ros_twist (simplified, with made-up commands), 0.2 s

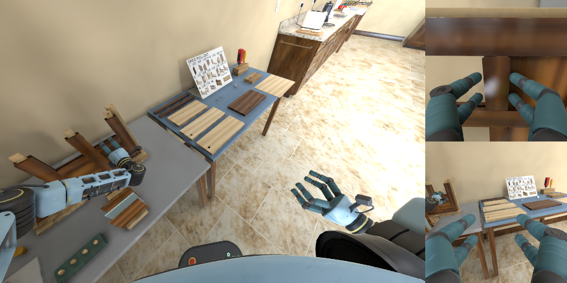R 272 -340 1020, 89 44 -9, 44 -90 -7, 60, tips 19 -38 131, 19 38 131, -19 38 131, -19 -38 131. L 602 393 948, 76 64 1, 0 1 -100, 40, tips 19 28 130, 19 -29 131, -19 -29 131, -19 28 131. Base. Camera 129 -13 1463, 63 -10 -77, -16 -99 0

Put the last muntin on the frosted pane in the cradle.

right_twist: {linear: {x: 0.000, y: 0.000, z: 0.000}, angular: {x: 0.00, y: 0.00, z: 0.00}}
right_gripper: {position: 0.060}
right_thumb: {thumb_x: 0.000, thumb_y: 0.000, thumb_z: 0.000}
right_index: {index_x: 0.000, index_y: 0.000, index_z: 0.000}
right_middle: {middle_x: 0.000, middle_y: 0.000, middle_z: 0.000}
right_ring: {ring_x: 0.000, ring_y: 0.000, ring_z: 0.000}
left_twist: {linear: {x: -0.006, y: -0.009, z: -0.013}, angular: {x: 0.00, y: 0.00, z: 0.00}}
left_gripper: {position: 0.041}
left_thumb: {thumb_x: 0.000, thumb_y: 0.000, thumb_z: 0.000}
left_index: {index_x: 0.000, index_y: 0.000, index_z: 0.000}
left_middle: {middle_x: 0.000, middle_y: 0.000, middle_z: 0.000}
left_ring: {ring_x: 0.000, ring_y: 0.000, ring_z: 0.000}
cmd_vel: {linear: {x: 0.000, y: 0.000}, angular: {z: 0.00}}
